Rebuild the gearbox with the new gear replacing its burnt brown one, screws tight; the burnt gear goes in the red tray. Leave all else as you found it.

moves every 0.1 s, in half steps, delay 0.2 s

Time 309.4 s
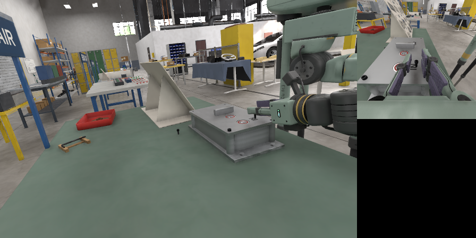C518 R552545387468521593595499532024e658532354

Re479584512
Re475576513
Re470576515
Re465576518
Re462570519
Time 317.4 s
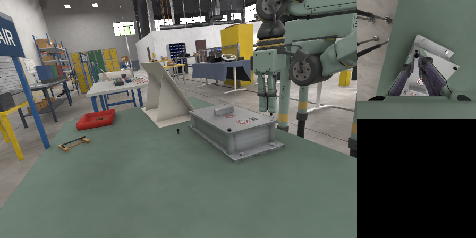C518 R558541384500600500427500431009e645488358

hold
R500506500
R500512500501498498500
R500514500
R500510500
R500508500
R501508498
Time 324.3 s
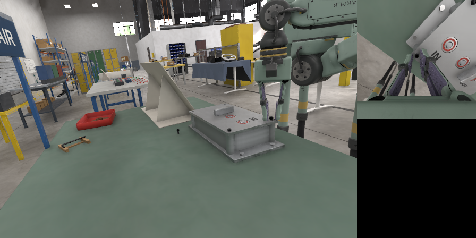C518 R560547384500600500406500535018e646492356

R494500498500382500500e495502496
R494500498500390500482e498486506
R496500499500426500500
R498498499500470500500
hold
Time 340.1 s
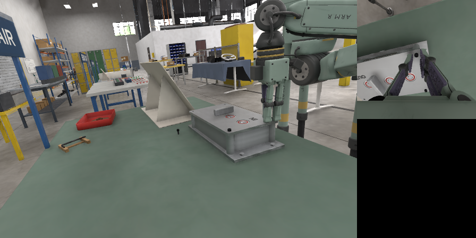C518 R558547383500600500508500400018e639508349

hold
R501500498500450500500e515468511
R502500494500400500500
R504500493500384500500
R504500495499384502500
R505500497500380500500e520466517
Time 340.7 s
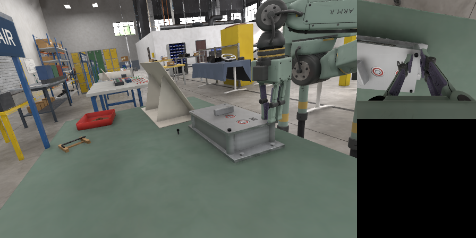C518 R558547382500600500544500410018e641501351

R507500498502380501500e510492508
R505500497500380500500e511492506
R504500499500380500500e509496503
R506500502500380500500e508498503
R508500503500382500500e508492507
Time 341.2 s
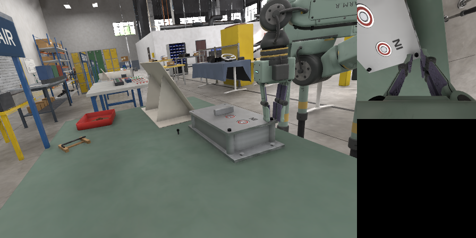C518 R560547381500600500599500511018e646494355

R505500504500382500500e506492506
R504498506500380500500e504492506
R503500505500382500500e504490506
R503500505500382500500e500498500
R500500506500382500500e496508494
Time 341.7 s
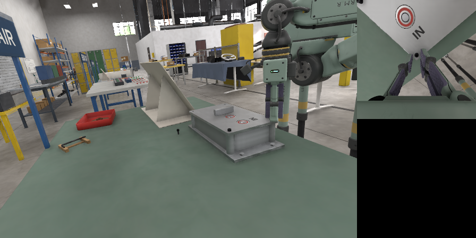C518 R561547382500600500533500594018e647492357

R498500506500384500500e496500499
R496500505500384500500e496496501
R496500505500386500500e493504496
R494500504500384500500e492512491
R494500504500384500500e493504496
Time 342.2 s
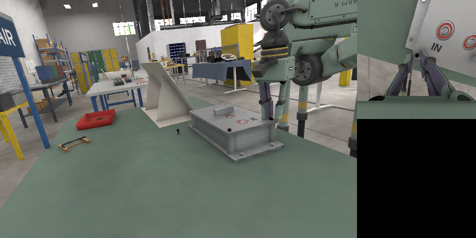C518 R561547384500600500438500579018e647491357

R495500503500380500500e492502497
R494500500500382500500e494498498
R492500497500380500500e495502496
R494500498500388500481e498486506
R496500499500426500500
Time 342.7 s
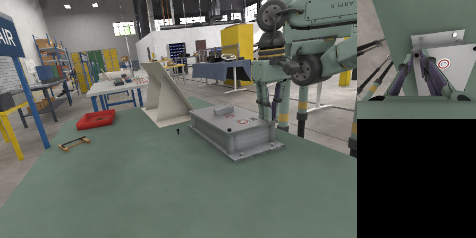C518 R559547384500600500402500479018e645492356

hold
hold
R500500500500500500500
hold
R500500500500506500500
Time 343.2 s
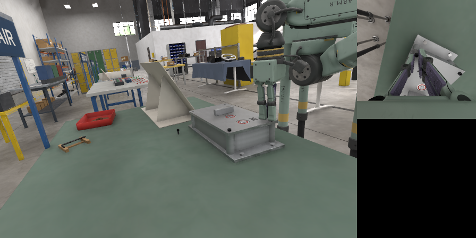C518 R558547384500600500428500431009e644489357

R504500501500542500500
R506500502500584500500
R506500502500602500500e489562471
R506500500500606500500
R507500498500610500500e496538486
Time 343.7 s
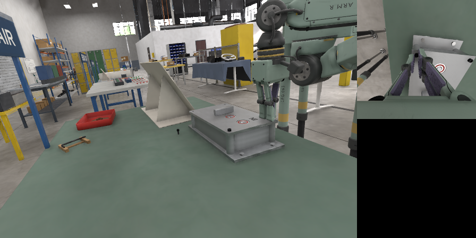C518 R559547384500600500409500458008e644494355

R507500498501608498500e500518494
R506500496500608500500e504504501
R506500496500608500500e508490507
R504500495498610499500e506498502
R504500493498608499500e502502501
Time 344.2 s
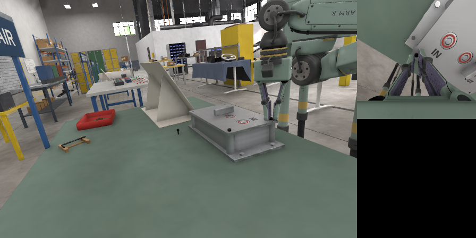C518 R560547384500600500423500564008e643503351

R503500492500608500500e507492504
R501500492500606500500e504498501
R500500494498608499500e500500500
R498500493498610499500e498500499
R498500493500608500500e496504499
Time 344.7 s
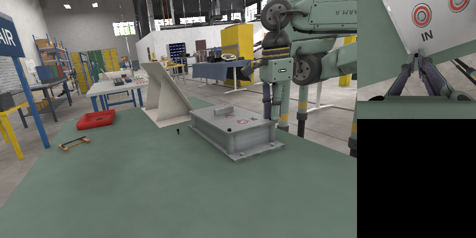C518 R561547383500600500515500599008e644503351

R496500494500608500500e500498500
R496500494500608500500e501490503
R495500496500610500500e498496499
R494500498497610501500e497494501
R494500498499610502500e492502499
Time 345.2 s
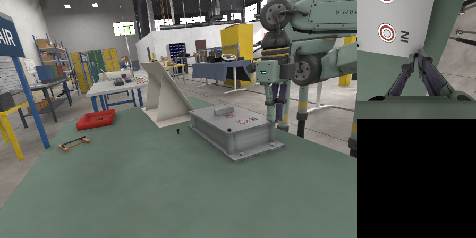C518 R560547381500600500592500538008e644503351

R494500500500610500500e494500498
R494500500500608500500e489508494
R495500503499608502500e492504497
R495500503499606502500e494502498
R496500501497568501500
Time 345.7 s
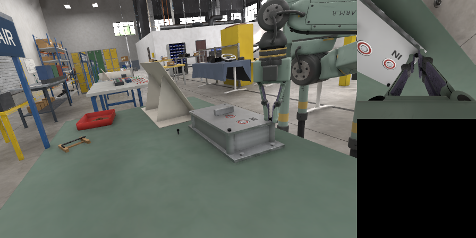C518 R559547382500600501580500440008e642504351

Re498500499
R495500496499504502500
hold
hold
R494500498499548502500e499490504
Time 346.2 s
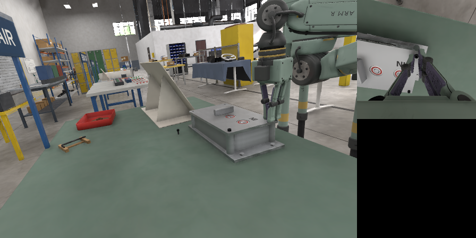C518 R559547382500600500549500413008e641504350

R493500502499588502510e494502498
R494500500499564502500
R492500499499522504500
hold
R492498497499500502500
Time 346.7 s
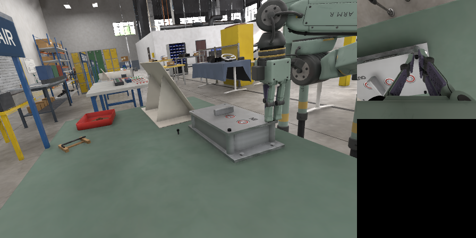C518 R559547383501600501510501400011e641505350

hold
hold
hold
hold
R498472506
R494446517500496500500
